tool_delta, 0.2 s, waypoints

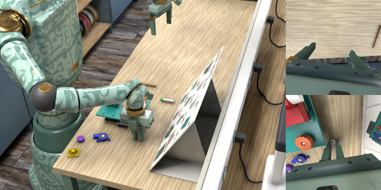R -82 1040 1094, 0 100 0, 94 0 -34, 14. L 26 904 1659, 1 100 0, -60 0 -80, 110. Base. Camera 1055, -4 61 79, 100 6 0

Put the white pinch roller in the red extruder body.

R500500501500500500510 L500500500 B500500500
